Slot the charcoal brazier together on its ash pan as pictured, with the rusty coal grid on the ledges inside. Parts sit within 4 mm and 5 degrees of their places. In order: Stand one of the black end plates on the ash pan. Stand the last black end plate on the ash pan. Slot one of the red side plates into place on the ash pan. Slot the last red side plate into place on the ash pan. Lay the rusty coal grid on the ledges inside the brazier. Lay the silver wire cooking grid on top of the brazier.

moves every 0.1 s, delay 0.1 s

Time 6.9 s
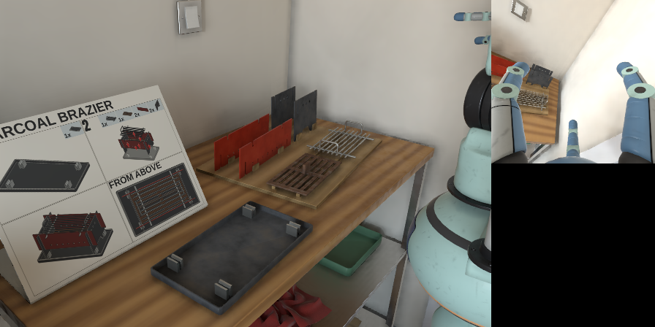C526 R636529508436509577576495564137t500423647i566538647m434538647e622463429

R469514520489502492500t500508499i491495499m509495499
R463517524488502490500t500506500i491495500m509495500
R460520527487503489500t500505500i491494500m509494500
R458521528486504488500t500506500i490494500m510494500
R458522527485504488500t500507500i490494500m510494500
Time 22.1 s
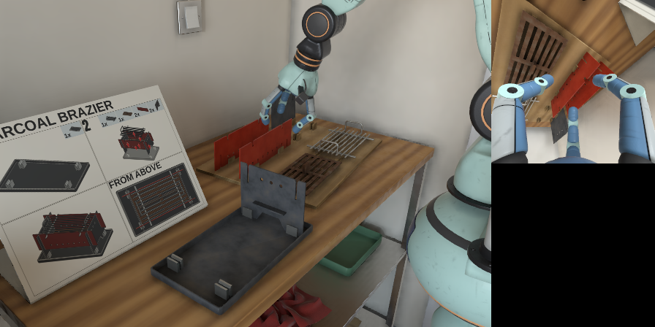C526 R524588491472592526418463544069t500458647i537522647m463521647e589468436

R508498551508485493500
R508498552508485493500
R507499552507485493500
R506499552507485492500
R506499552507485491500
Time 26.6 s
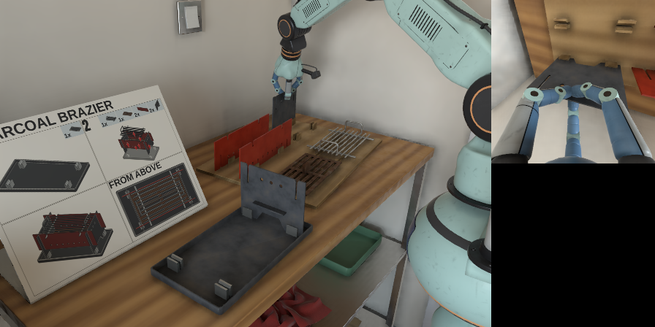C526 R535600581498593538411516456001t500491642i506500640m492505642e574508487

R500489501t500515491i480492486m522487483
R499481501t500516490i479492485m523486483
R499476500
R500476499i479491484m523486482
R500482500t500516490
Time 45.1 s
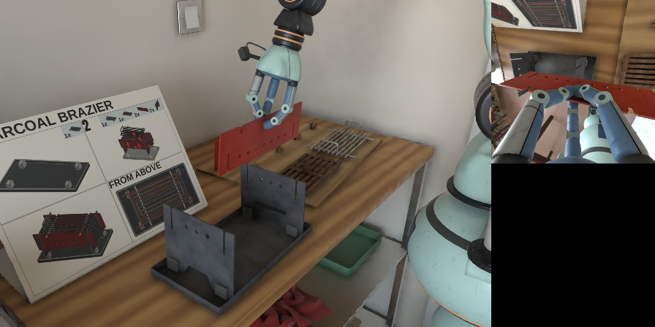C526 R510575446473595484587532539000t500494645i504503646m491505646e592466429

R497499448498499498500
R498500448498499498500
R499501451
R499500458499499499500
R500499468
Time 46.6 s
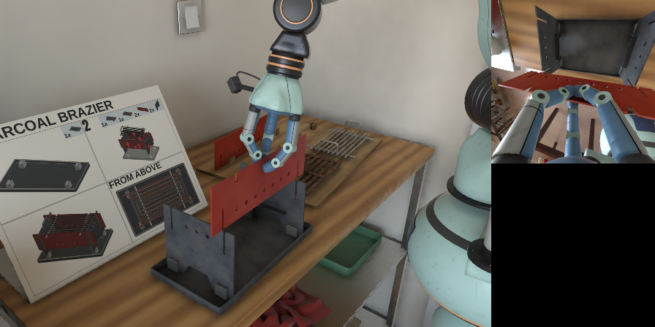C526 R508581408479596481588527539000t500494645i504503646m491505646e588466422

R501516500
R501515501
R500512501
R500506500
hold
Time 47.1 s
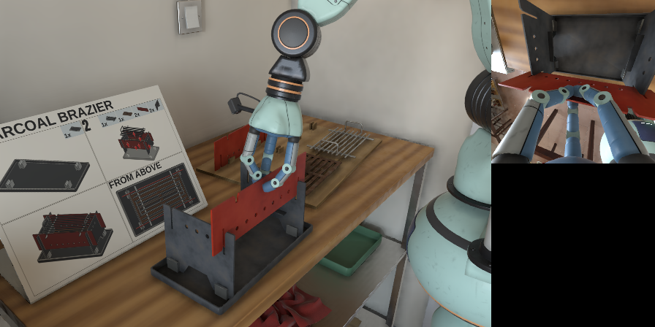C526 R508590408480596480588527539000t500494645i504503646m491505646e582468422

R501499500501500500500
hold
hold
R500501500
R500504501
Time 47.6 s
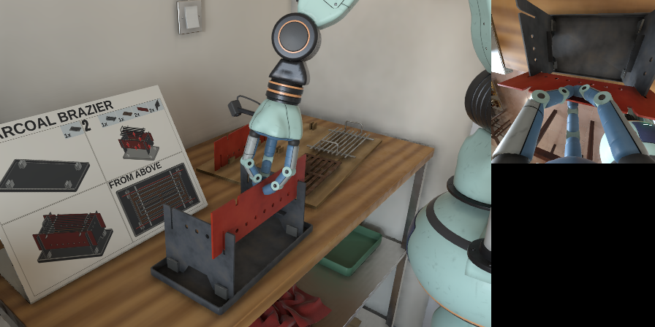C526 R508590408480596481588526540000t500494645i504503646m491505646e582468422

R501506501
R501507500
R500508500
R500510500
R500514500
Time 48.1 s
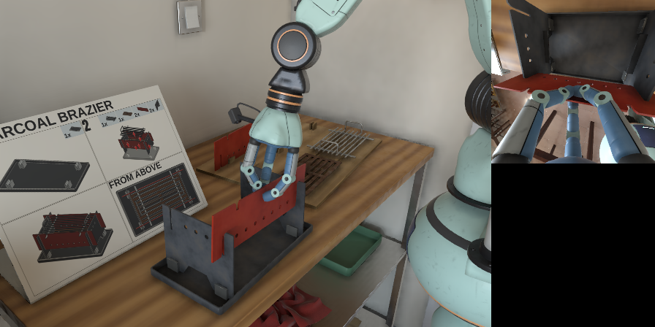C526 R508594408479596481588527539000t500495645i504503646m491505646e579469422

R500519499
R499522499501500499500m529485477
R499521499
R499515499
R499511500500500499500
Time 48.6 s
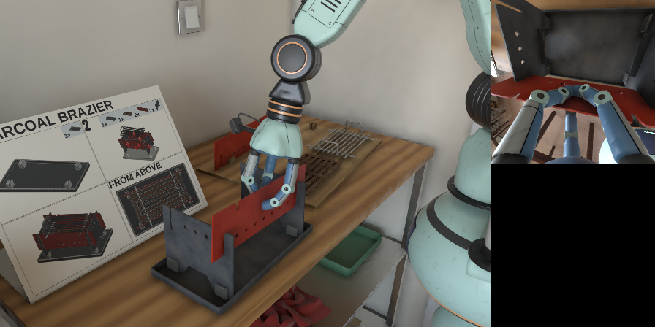C526 R508599408479596482588527540000t500494645i504502646m490501644e575471422

hold
hold
R499506500m531488478
R500503500
R500501500500500500500
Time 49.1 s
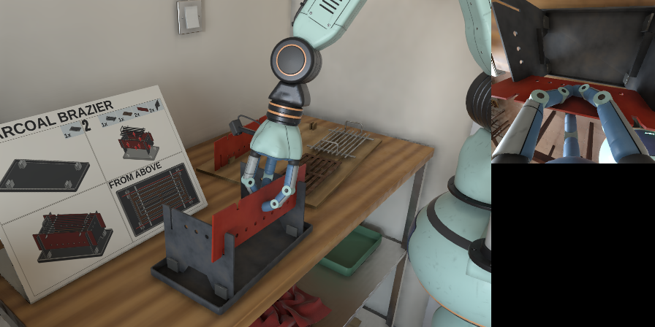C526 R508600409480596481588526540000t500494645i504502646m490500644e574471422

R501499501
R502498503
R502499503
R501498502
R501498501
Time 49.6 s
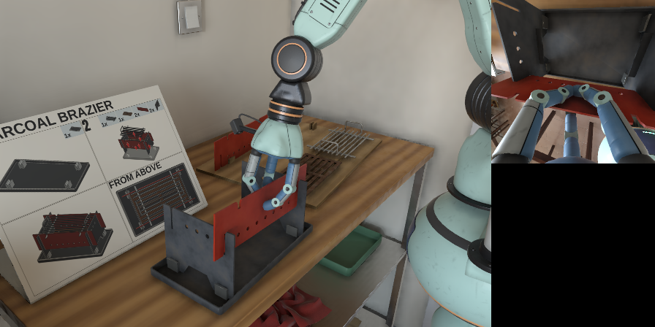C526 R509599409480596481588526540000t500494645i504502646m490501645e575471422

hold
hold
R500501500501500500500
R500502499503500499500
R500503498504500498500
R499504498504500499500
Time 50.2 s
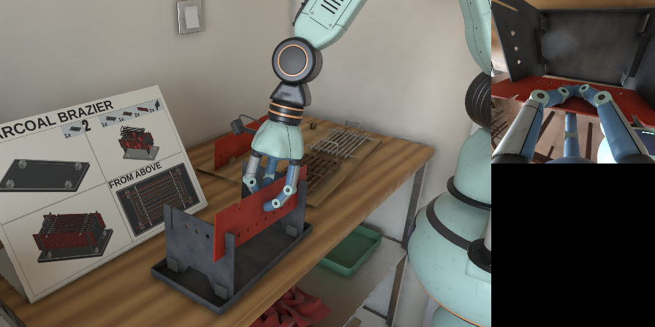C526 R509600409480597483588525541000t500494645i504502646m490501645e575471422

R499505498503500499500
R499505499502500498500
R500507499
R500509499
R500509500
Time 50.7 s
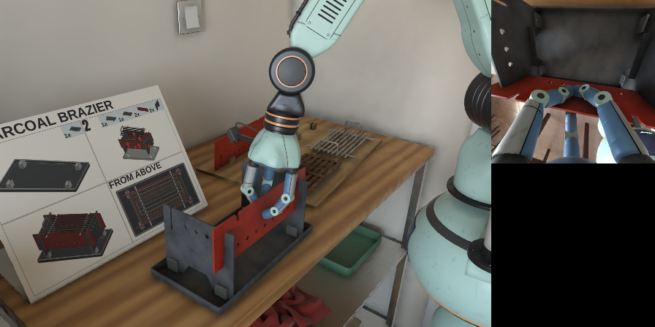C526 R509604409483598488588520542000t500494645i504502646m490501645e571473420

R500508500
R500504500
hold
hold
R501500500t500522485i471483473m530487477
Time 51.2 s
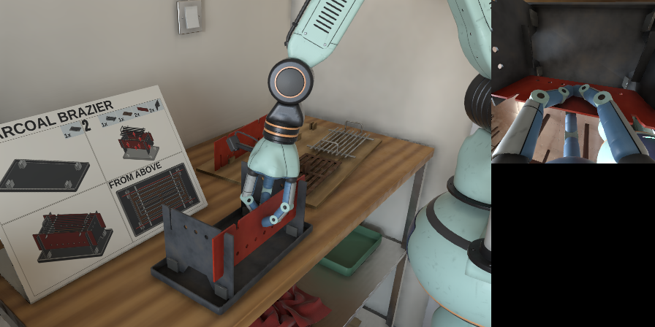C526 R508607409483598488588521542000t500494645i504502646m490501645e568475420

Rt500513491i480489483m521492486
R500499500t500495498i501500495m503502497
Rt500485501i516509500m490510502
Rt500483501i517510501m488511502
Rt500484502i516510503m487512502
Rt500493501i508505501m494505501
hold
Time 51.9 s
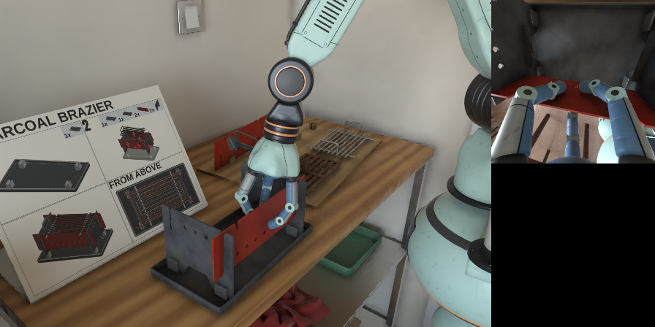C526 R508607409483598488588521542030t500477646i519511646m479511646e568474420

R500499500m501499500
R500492500
R500484500
R501476500
R500472500500499500500
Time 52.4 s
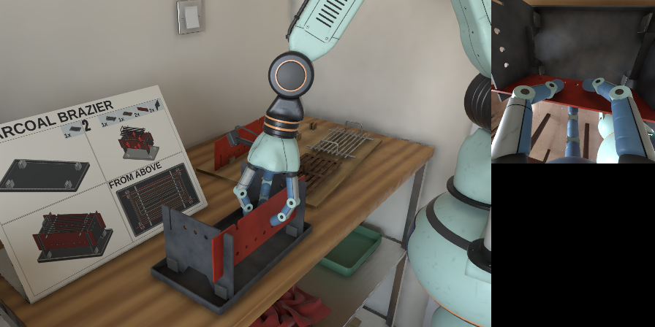C526 R508604409483598488588521542035t500474647i522513646m478513647e571473420

R500477500502496502500
R500484501504492504500
R500489503505488505500
R499491506506485506500
R499491509507484506500
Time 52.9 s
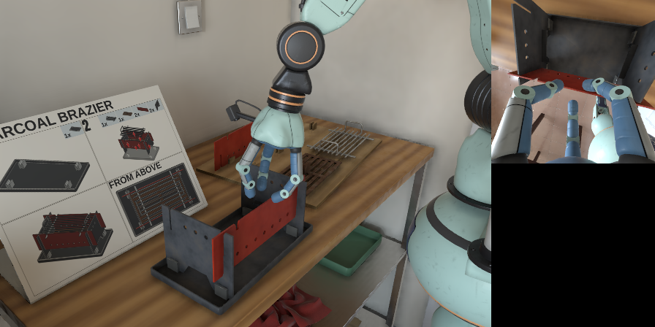C526 R509593409479597491582523553035t500474647i522513646m478513647e581469420

R499492511508484505500
R499494513508484504500
R499496514507484504500t500494500i505503500m495503500
R499496516508484503500t500483500i515509500m485509500
R498497518508484502500
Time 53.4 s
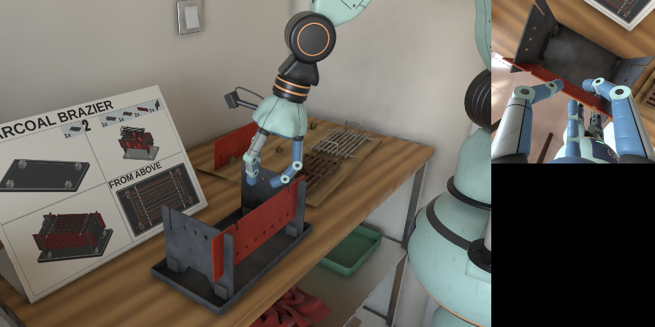C526 R508589416472596496559521578037t500473647i523513646m477513647e586467421

R498498519508484502500
R498498520508484502500
R498499520508484502500
R498499521508484501500
R498500522509483500500
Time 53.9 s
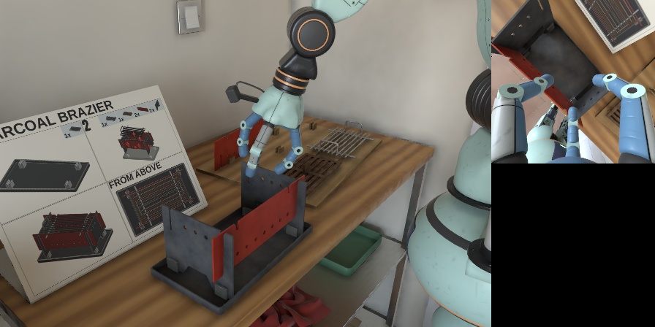C526 R507588426468595501532509594069t500457647i537521646m463521647e587466423

R498500523509484500500
R498501524508484500500
R497501524508484500500
R497501524509484500500
R498501524509484499500
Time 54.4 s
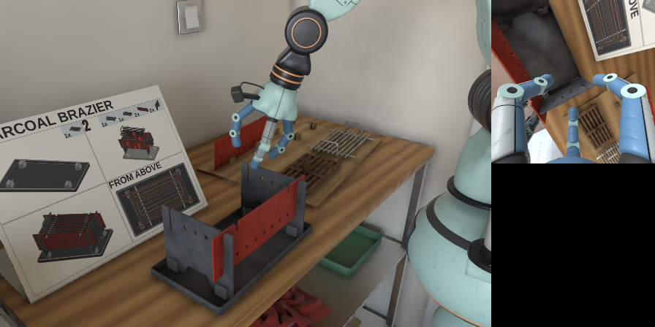C526 R506588439467594506500494600070t500457647i537521646m463521647e586467426

R498501525508483499500
R498502525508484499500
R498502525508484499500
R498502525508484498500
R497501526508483498500
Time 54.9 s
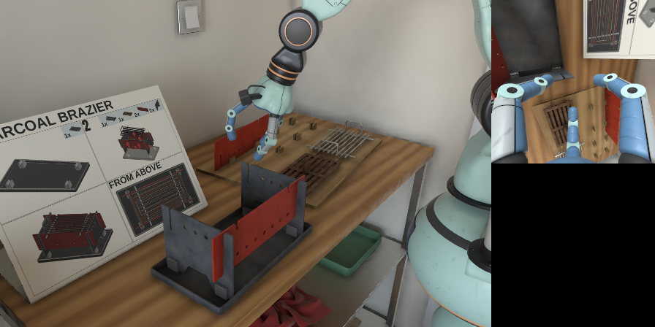C526 R504589453466594510470480593070t500457647i537521646m463521647e584468429

R497502526508483498500
R498502526508484498500
R498502526508484498500
R499502527507483498500
R498502527507483498500
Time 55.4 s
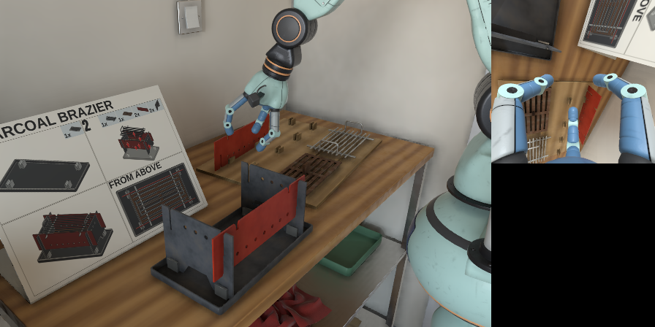C526 R503590467466593512441469575070t500457647i537521646m463521647e581470434

R498503527507484498500
R498504528506484498500
R498503529506483497500
R499503529505483497500
R499504529504483498500
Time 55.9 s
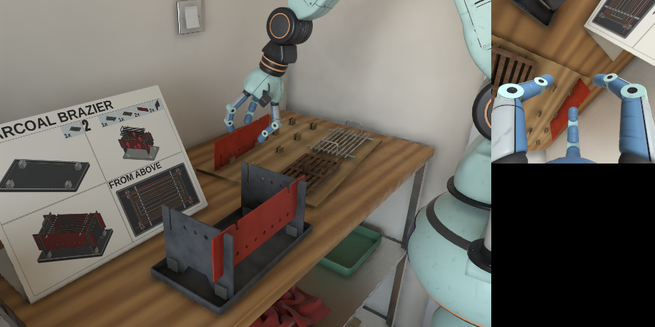C526 R502591482466593512420465548070t500457647i537521646m463521647e577474442

R499505529504483498500
R499504531503483498500
R499504531503483498500
R499505531502483499500
R499505532501483500500
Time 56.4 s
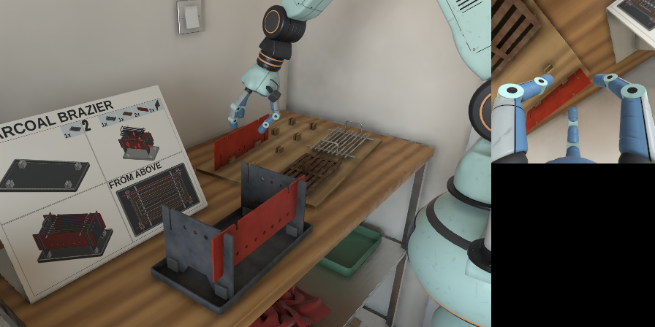C526 R502593499467594507408466518070t500457647i537521646m463521647e573479451

R499504532501483500500
R500504532501483501500
R500505532501483501500
R499505532501484501500
R499505532501484502500
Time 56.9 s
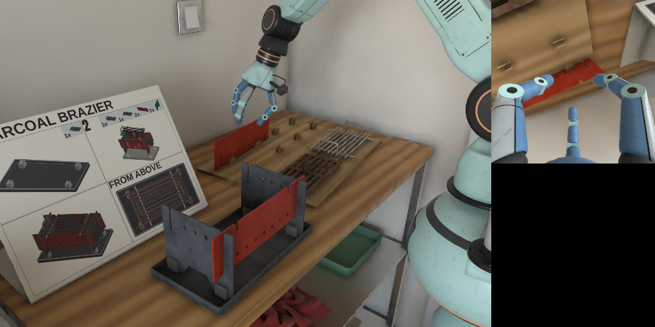C526 R501596516466594497407466487070t500457647i537522646m463521647e571488464

R500505530500484503500
R500504524500488502500
R500503517500492502500
R500501508500496501500
hold
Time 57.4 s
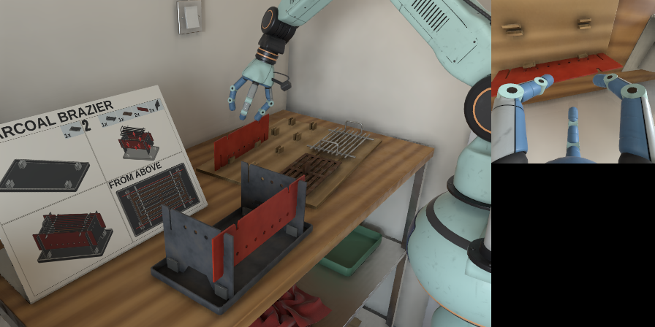C526 R501598530464593488415462464070t500457647i537522646m463521647e569498476

hold
hold
R501506499t500505500i495497500m505497500
R502513499500499500500i491495500m509495500
R502516499t500505500i495497500m504497500
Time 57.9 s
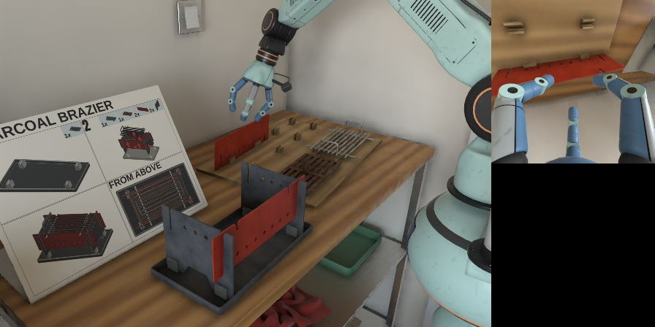C526 R501600530464593488415462463066t500460647i536520647m465520647e569499477

R502517499t500505500i496498500m505497500
R501518499t500503500i499500500m501500500
R501518500t500506498i492495498m509495498
R500515500t500505500i496498500m504498500
R500513500t500512500i490494500m509494500
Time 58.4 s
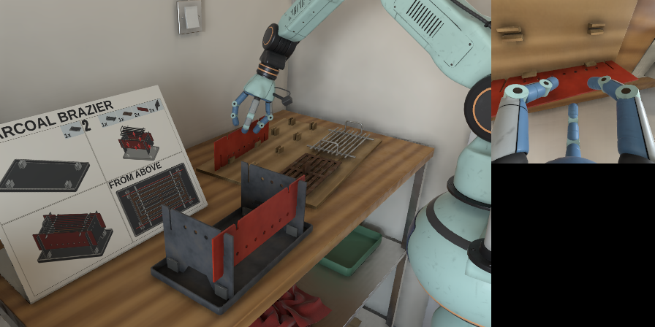C526 R502609530464593488416462462048t500467646i528516646m473516646e567503479

R500508500i493496501m503498501
Rt500505500i496498500m504498500
Rt500503499i497498499m504498499
Rt500510496i488493494m514492494
Rt500504500i497498500m504498500
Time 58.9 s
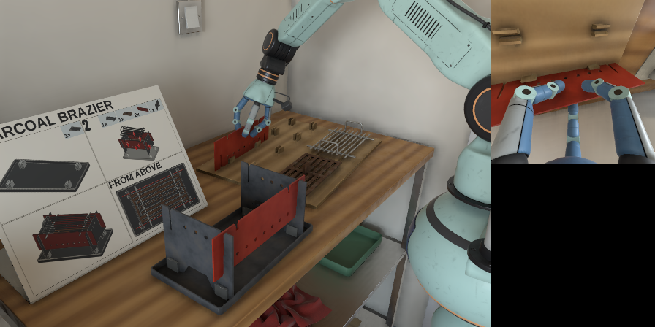C526 R502612530464593488415462462031t500477646i520512646m479512646e567505480

Rt500502501i499499501m502499501
Rt500500502i501501503m499500503
Rt500503501i499499501m502499501
Rt500504500i497498500m504498500
Rt500504500i496498500m504498500
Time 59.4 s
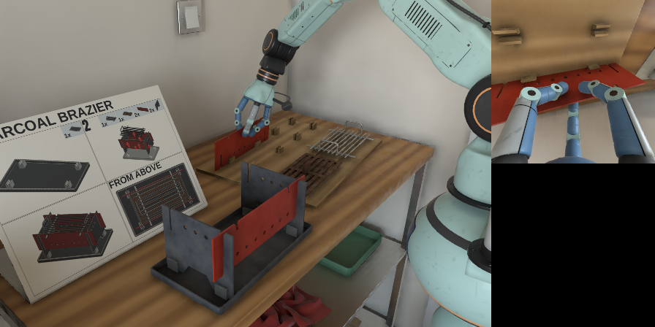C526 R502612530464593488415462462019t500483646i516509646m485509647e567505480

Rt500505500m504498500
Ri496498500m504498500
Rt500505500i496498500m504497500
Rt500505500i496498500m504497500
Rt500499500i496498500m500499500
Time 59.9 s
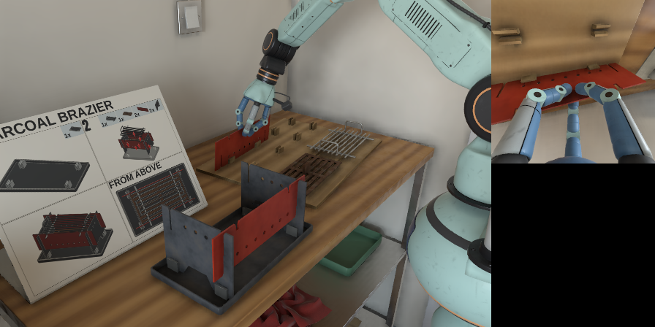C526 R502612530464593488415462462007t500489647i511506646m490506647e567505480

Rt500499500i496498500m500500499
Ri496497500
Ri495497500
Rt500505497i493497496m508496496
Rt500515492i483491487m519489488
Rt500522486i474486477m529483478
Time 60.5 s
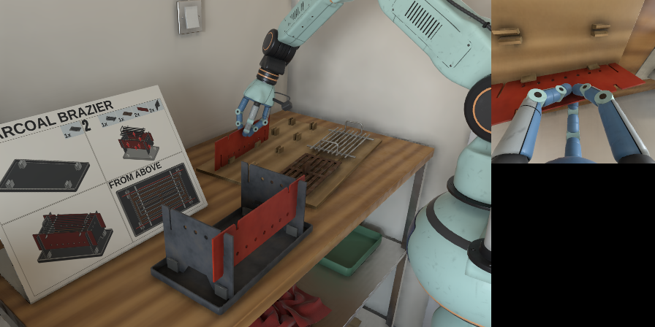C526 R502612530464593488415462462004t500490646i506503647m489506647e567505480

Rt500522486i472485475m530483475
R500498500t500521486
R500493500
R500487501
R500480501
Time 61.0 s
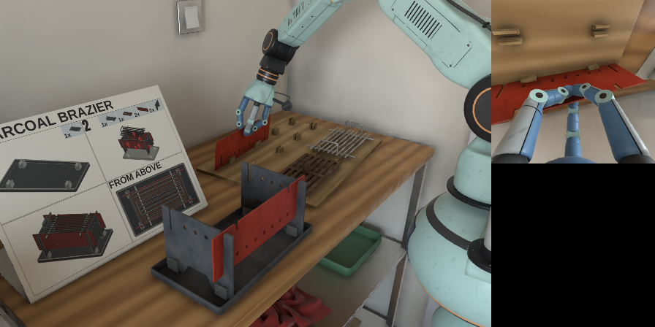C526 R502611530464593487415462462000t500493645i506501645m492505646e567505480

R500477500
R501477500
R501482500
R501490500
hold
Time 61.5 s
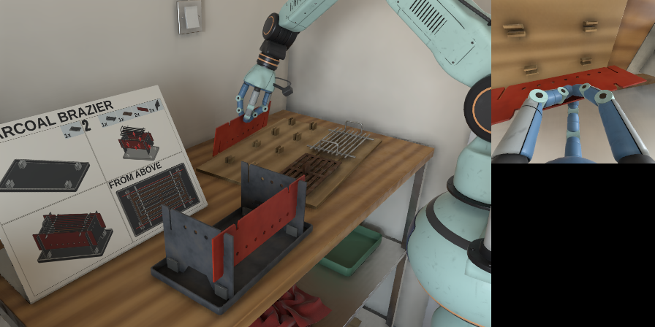C526 R502601530464593488415462462000t500493645i506501645m492505646e569500477

hold
R499495493
R498490484
R497484473499500499500
R496480464499501498500
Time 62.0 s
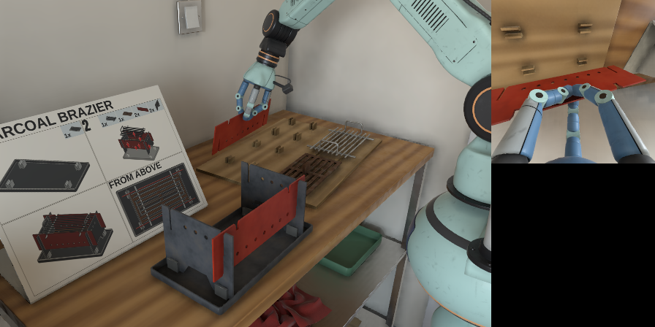C526 R502599527464593488415462462000t500493645i506501645m492505646e569497475

R495478458499501498500
R494478453498501498500
R494480451
R493482451498500498500
R493483451498501498500
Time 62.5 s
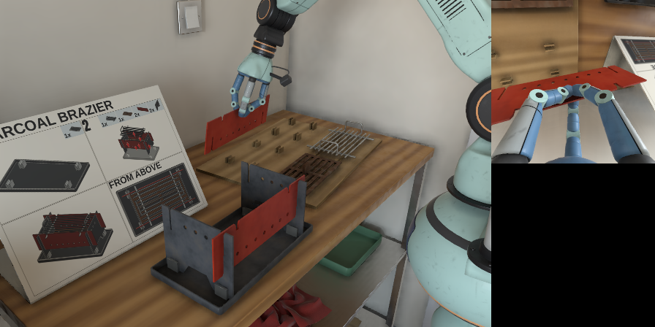C526 R498588503467593486414464465000t500493645i506501645m492505646e571484460

R492484450498501498500
R492485450497500498500
R492486450497501498500
R491486450498501498500
R491487450498501498500
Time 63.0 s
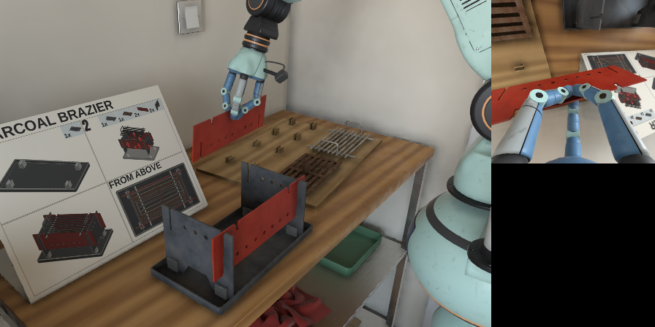C526 R494581476471594483411467468000t500493645i506501645m492505646e574476445

R491489450497501498500
R491491450497501498500
R491494449498501498500
R492495449498501498500
R493497452498501499500
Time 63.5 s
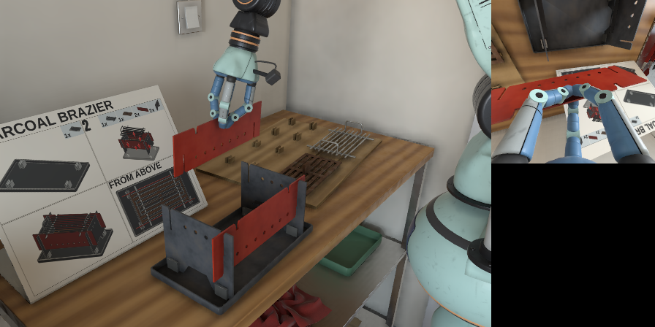C526 R489576448474595481409469471000t500493645i506501645m492505646e575473434

R493498457498501499500
R495499468
R497499479498500500500
R499499490
hold
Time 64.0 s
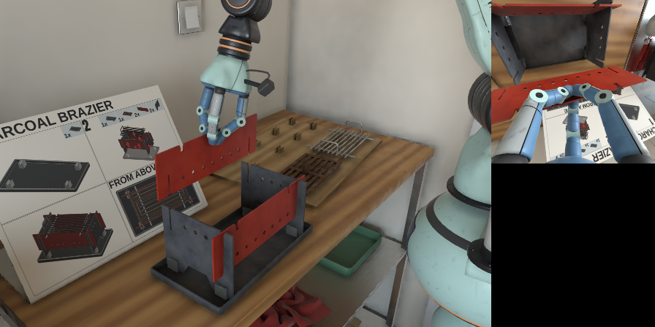C526 R486576427476595479408471473000t500493645i506501645m492505646e574472428

R500498500
hold
R500499500
R502504499
R504509499501499499500
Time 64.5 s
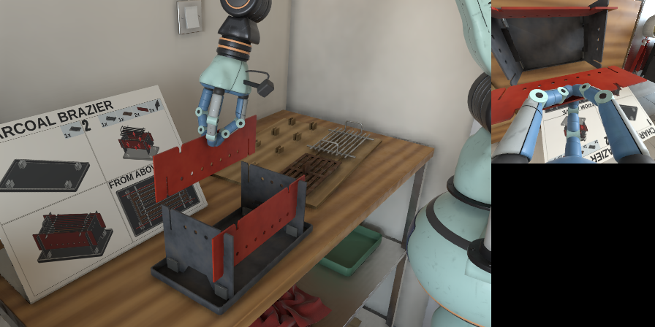C526 R485576426476595478408470473000t500493645i506501645m492505646e574472428

R503513499
R502515499
R501517500
R501516500
R501514500
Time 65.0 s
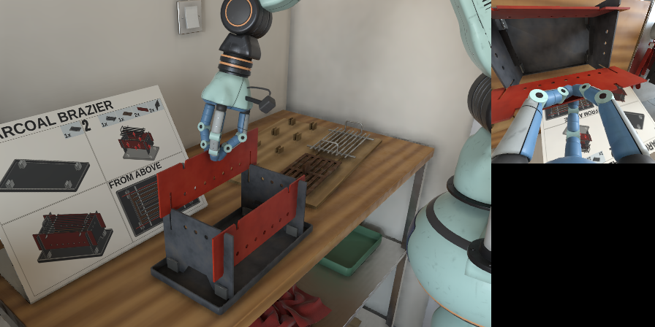C526 R486584426477595479408472472000t500493645i506501645m492505646e570474428

R501512500
R501507500
R500501500
hold
hold
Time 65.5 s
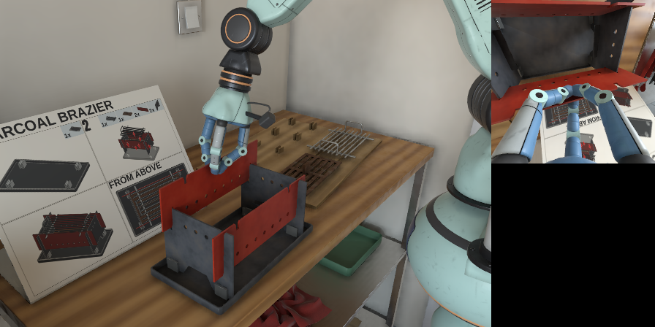C526 R486590426477595479408471472000t500493645i506501645m492505646e567476429

R500501501
R500504501
R500506501
R500507500
R501509500
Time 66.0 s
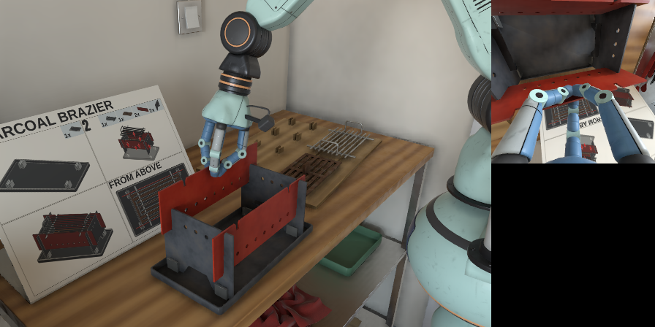C526 R486592426477595479408471472000t500493645i506501645m492505646e566476429

R501510500
R501511500
R501512500
R501512500
R501510500
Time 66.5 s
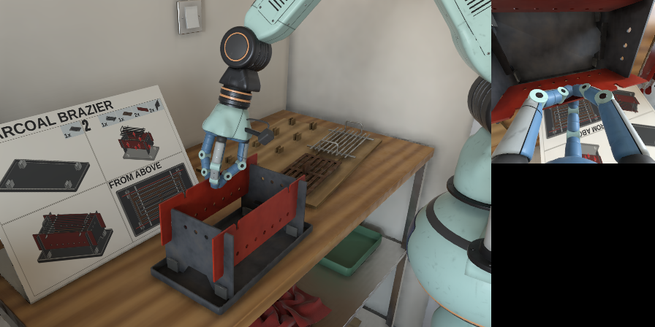C526 R486599426477595479408471472000t500493645i505501645m492505646e562479430

R501505500
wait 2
R501499500t500516490i478489483m522487483
Rt500506497i492496495m508495495
R501498500t500499500i501500500m499500500
Rt500497500i503501500m498501500
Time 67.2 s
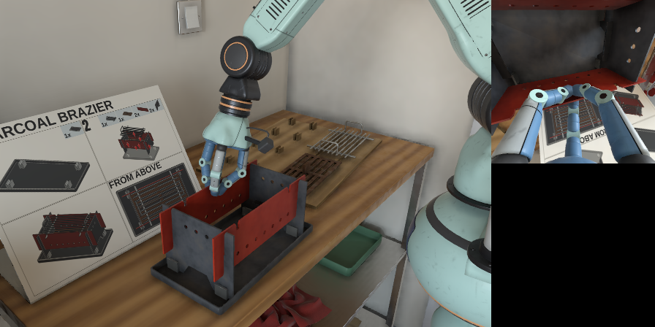C526 R486602426477595479408471472000t500493645i506502646m491506646e561480430

Rt500495500i504502500m497502500
R500500500t500486500i514509500m487507499
Rt500486501m486508499
Rt500489501i511508501m490505500
Rt500495501m497502501
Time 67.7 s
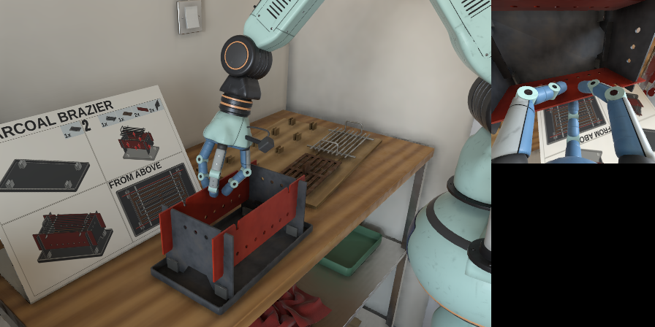C526 R486601426477595479408471472029t500478646i518509646m479512646e561480430

R500498500
R500492500
R500485500
R501480501501500501500
R504479504503500501500
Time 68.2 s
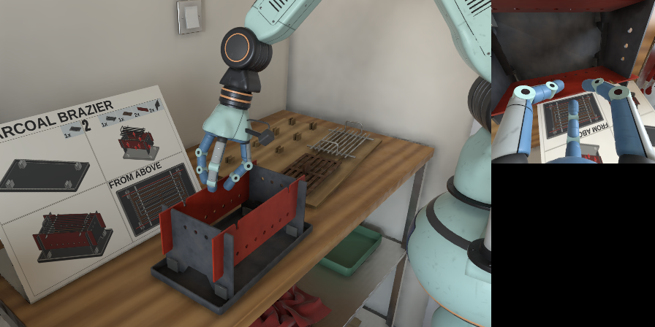C526 R486597426476595479408471472034t500475647i522512647m478513647e563479430

R513484513506500501500
R521489522509500502500t500497500i503502500m497501500
R528492530511500503500
R533494535512499503500t500497500
R535496538512499503500
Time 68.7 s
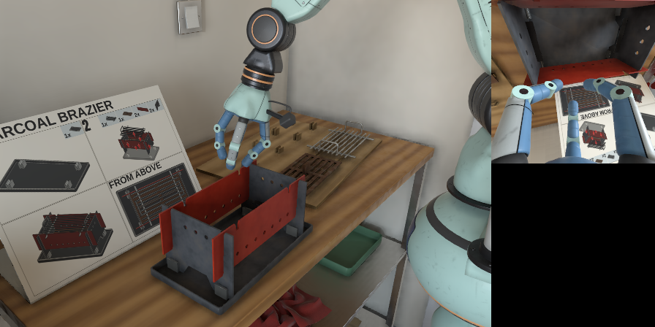C526 R497590437472596493410472468039t500473647i524514647m476514647e575472429

R536499539511500502500
R535502539509500500500
R534505540506499499500
R533510542501498498500
R532514542496497497500
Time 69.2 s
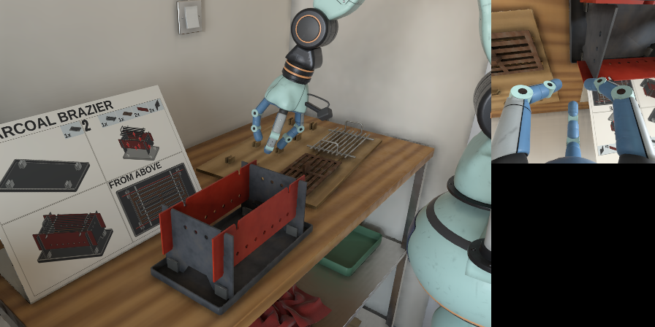C526 R516591459470595507411475462041t500472647i525514647m475514647e588467430

R532518542492496495500
R529520541490496495500
R529522542488496495500
R529521541487496496500
R527519538488497497500
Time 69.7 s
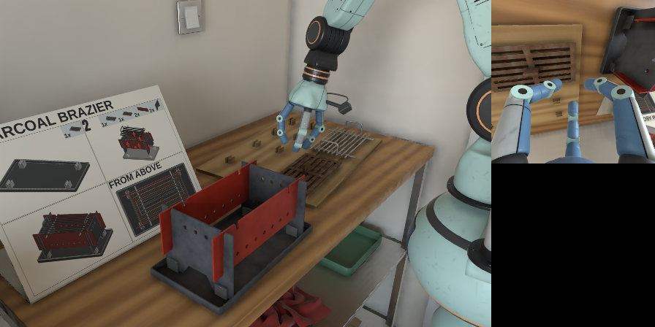C526 R533601481477596487412474460041t500472647i525514647m475514647e584472446

R524516533490497497500
R517512524493497498500
R511508516496498499500
R506504508
hold
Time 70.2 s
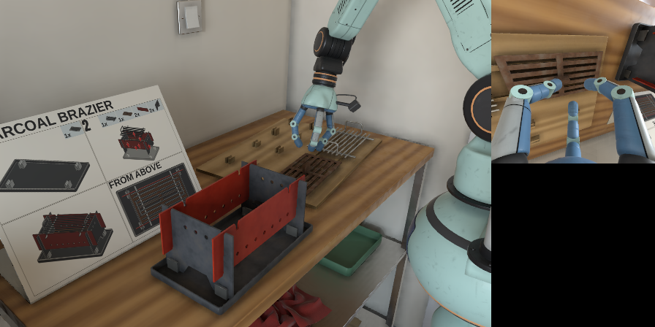C526 R543607494481594471414470460041t500472647i525514647m475514647e583481464

hold
hold
hold
hold
R499507500
R499514500
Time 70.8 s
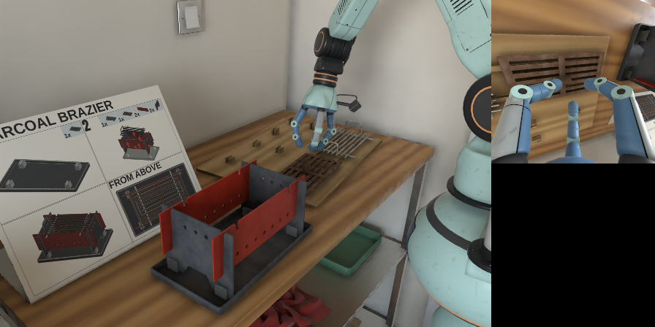C526 R543607495481594472414470459041t500472647i525514647m475514647e583482465

R499518501499501500500
R500519501
R500518500
R500517500t500501500m501500500
R500516500t500505499i493496498m507496498
